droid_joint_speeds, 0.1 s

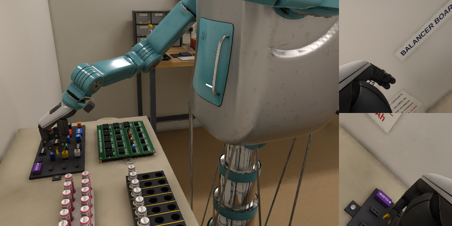R joints 40 20 -57 84 12 -68 55, 531 -110 67, 0 1 -100, 100 -1 0, 0, tips 15 40 124, 16 55 125, 7 45 63. L joints 99 -3 -56 72 48 -109 59, 517 -36 506, 0 0 -100, -100 0 0, 96, tips 15 12 123, 21 -106 124, 4 -106 125. Torso joints 445. Base. Camera 397 654 476, -23 -89 -39, -97 25 0

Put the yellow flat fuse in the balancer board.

[-0.41, 0.58, 0.11, 0.95, -0.06, -0.24, 0.17, 1.00, 0.000, 0.000, 0.000, 0.000, 0.000, 0.000, 0.000, 0.000, 0.000, 0.00, 0.00, 0.00, 0.00, 0.00, 0.00, 0.00, 0.00, 0.000, 0.000, 0.000, 0.000, 0.000, 0.000, 0.000, 0.000, 0.000, 0.000, 0.000, 0.000, 0.00]
